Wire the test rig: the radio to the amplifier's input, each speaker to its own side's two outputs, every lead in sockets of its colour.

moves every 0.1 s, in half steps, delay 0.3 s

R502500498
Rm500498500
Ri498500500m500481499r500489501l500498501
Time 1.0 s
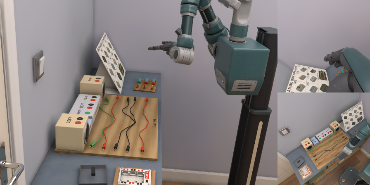C522 R525613673420516557558501581096t515488623i521606624m504606625r487607622l472604602e558538662

R502498498i496500500m500456485r500458494l502476507
Ri495500500m502445462r502437467l506446496
Rm502460456r503450448l507439468
Ri498500500l505462455
Rl501489465
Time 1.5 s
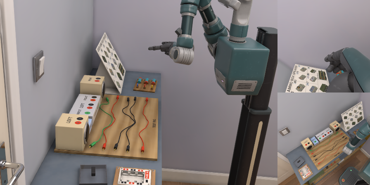C522 R525613673420516557558501581086t515488623i518605624m504572617r487576620l473589608e558538662

Rm500499494l500500486
Rm500500495r500501495l501500495
Rl501501497 B500503499
Rl500501497 B499510495
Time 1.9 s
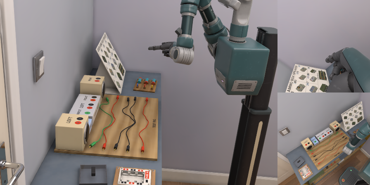C522 R525613673420516557558501581072t515488623i515605624m506543579r490540571l478538564e558538662

Rr500500499l500501499 B497521490
B495533485
B494543481
B494552478
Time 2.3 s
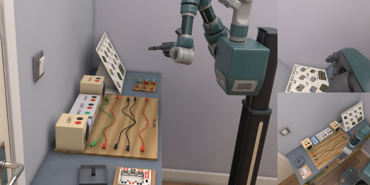C522 R525613673420516558559501581072t515488623i515605624m506544574r490541566l479539560e559538661

B493558475
B493562473
B493564471
B493565470
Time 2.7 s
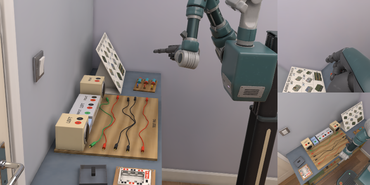C522 R532613659423516562563501577072t515488623i515605624m506544574r490540566l479539560e564538648

B493565471
B493562472
B493557475
B494549477
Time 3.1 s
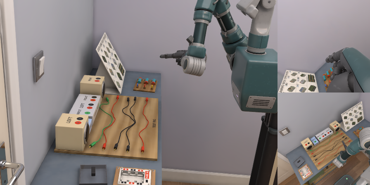C522 R539613640429516569570501572072t515488623i515605624m506544574r490540566l479539560e570538627

B495541481
B496532485
B497522491
B498511496
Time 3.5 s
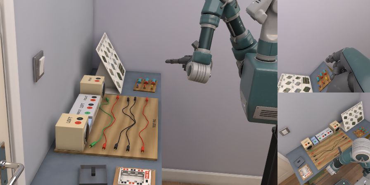C522 R544613623434516573574500567072t515488623i515605624m506544574r490540566l479539560e574538607

hold
hold
hold
hold
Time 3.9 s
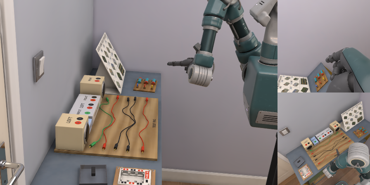C522 R545613617436516575576500565072t515488623i515605624m506544574r490540566l479539560e575538599

hold
hold
hold
hold
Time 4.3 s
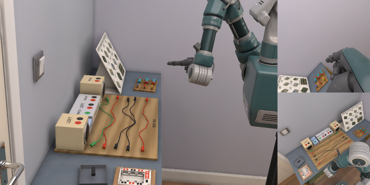C522 R546613618436516575576501565072t515488623i515606624m506544574r490540566l479539560e576538599

R500500500t500504501i500497501e493504509
R498502500t500509502i500491502e485508517
Rt500511501i500489501
Rt500508501i500494501
Rt500510501i500491501m500500499r500500499l500500499
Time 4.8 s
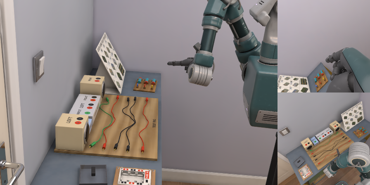C522 R546613618436516575576500565071t515489623i515605624m506544574r490540566l479539560e575538600

R504500498t500500499i500498500m501500500r500499500
Rt500501499i500498499
Rt500502500i500498500r499500500
R502502498498500500500t500520500i500481500m500500498r500501498l500500498
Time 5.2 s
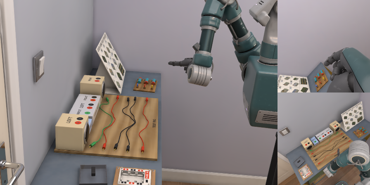C522 R545613618436516575576501565053t515501625i515594626m506544574r490540566l479539560e574539601

R504508498494502499500t500501500i499500500m499500500r500501500l500500501
R508514499488504495500l500500501
R510522499483508493500i500510499r500500501
R514530497477510492500m500500501
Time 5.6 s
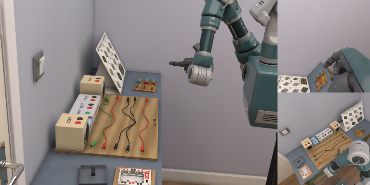C522 R545614618436516575576501565043t515507625i515585626m507544574r490540566l479539559e574539601

R516540495471512493500
R519546492463514489500
R523550488459516488500
R526552480453518488500
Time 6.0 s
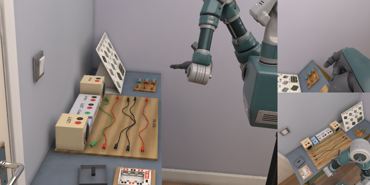C522 R547619618440528575579505561049t515503624i515590625m506544574r490540566l478539560e573540606

R530554471449520487500
R531554461442524485500
R530552451438526485500
R529544441434530486500
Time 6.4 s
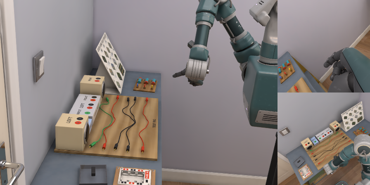C522 R552630616452553570586514549049t515503624i515590625m506544574r490540566l478539560e570542617

R528534431430534486500
R523520422427538486500
R515506416425540487500
R504490413423544489500
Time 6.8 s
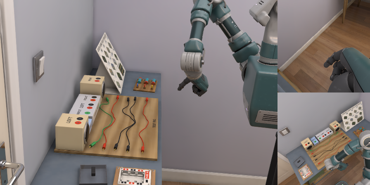C522 R558641606470583548595521524049t515503624i515590625m506544574r490540566l478539560e569549634

R493472416423548489500
R475452424421554489500
R458434433419560491500
R439418447419568489500
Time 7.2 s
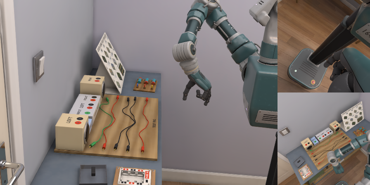C522 R562643588486599505598515486049t515503624i515590625m506544574r490540566l478539560e571560654

R416402461416580485500
R396394483418592479500
R383398512423596471500
R376410545429596464500
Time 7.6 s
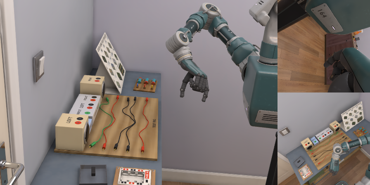C522 R554630573485589457583488446049t515503624i515590625m506544574r490540566l478539560e580575672

R372428578434596460500
R375448612438596455500
R386474643444594453500
R398502666450592454500
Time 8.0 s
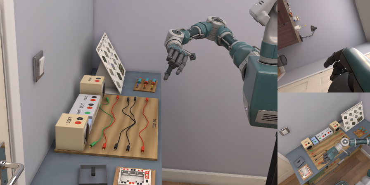C522 R529609574461563433530440426049t515503624i515590625m506544574r490540566l478539560e593591684

R409530675462590459500
R417558676487586467500e539534509
R421580668520576476500e510526503
R429594645547560482500e484522499
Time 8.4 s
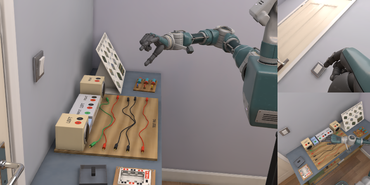C522 R504602602438554443465416458049t515503624i515590625m506544574r490540566l478539560e607602690

R438590616559544483500e466520497
R450584595562532480500e461518495
R463580584560524479500
R475576577556520477500
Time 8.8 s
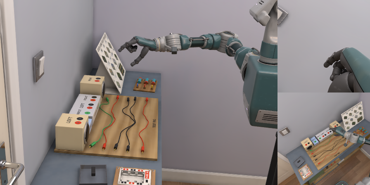C522 R487618638429568484434427481049t515503624i515590625m506544574r490540566l478539560e610608691

R484572570552516473500
R491570561548512472500
R499566556542510472500
R504562550536508473500
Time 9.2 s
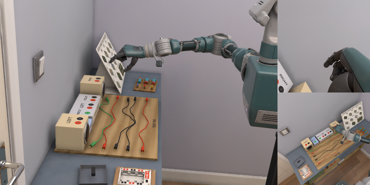C522 R479636659441576526420449469049t515503624i515590625m506544574r490540566l478539560e602610689

R510558541532506471500
R511552535528504473500
R513544529524502476500
R512538525518502478500
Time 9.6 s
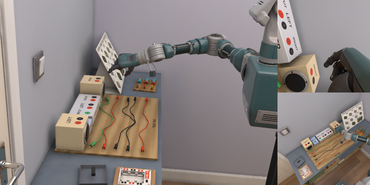C522 R478650672459574553410476463049t515503624i515590625m506544574r490540566l478539560e597610688

R512530519514500481500
R511524513511500485500
R509516507507500491500
R506508503506500495500
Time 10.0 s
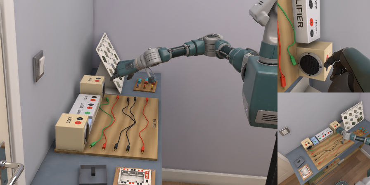C522 R481660679473570566407499463049t515503624i515590625m506544574r490540566l478539560e593611687

hold
hold
hold
hold
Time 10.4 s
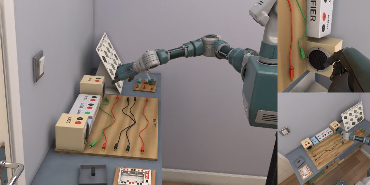C522 R483664682478568570408508463049t515503624i515590625m506544574r490540566l478539560e592611686

hold
R504500498
hold
R504498498
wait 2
R496510496
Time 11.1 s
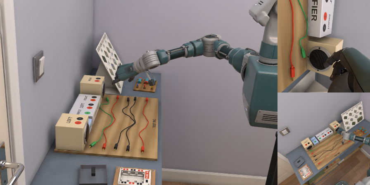C522 R483664682478568570408509463049t515503624i515590625m506544574r490540566l478539560e592611686

R490522497498500502500
R480542496496500504500
R473552494495500507500
R469562493495500509500
R469560495497500508500
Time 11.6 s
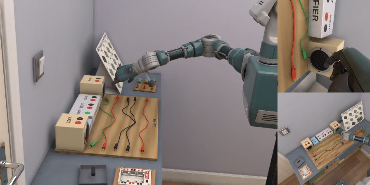C522 R482666682478568570407508463049t515503624i515590625m506544574r490540566l478539560e591612686

R475556494497500506500
R484546495499500506500
R494536497498500504500
R500526498
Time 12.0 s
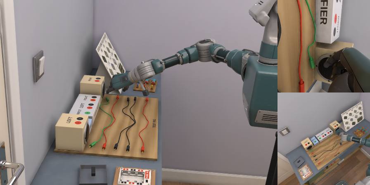C522 R476678681475569568407502463049t515503624i515590625m506544574r490540566l478539560e585617683

R502516498
R502512498
hold
hold
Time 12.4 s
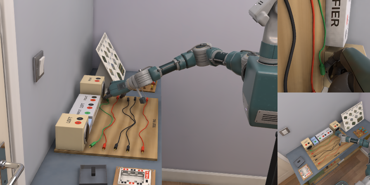C522 R473687681473570567407499463049t515503624i515590625m506544574r490540566l478539560e583622681

Ri501501500
hold
R504504500
R510502499i502502500
R518500498e507490505
R530498497t502499500i502501501e517488511
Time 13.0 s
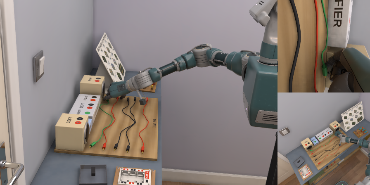C522 R473688681473569567407499463049t514502624i514590625m506544574r490540566l478539560e582623681

R536494495t502500499i501495497e527492514
R526484498t501505494i500488488
R508474499t501511486i501487483
R492472501500502500500t500511484i501490487
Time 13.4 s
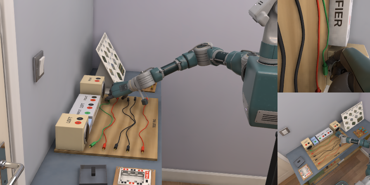C522 R476687681473569567407499463050t515504624i515594625m506544574r490540566l478539560e584621682

R488476501500506500500t501509488i502490494
R484478503502506500500t501511494i501490498
R484480503502506500500t501509498i501494499
R484480505500506500500t500503500i500495500
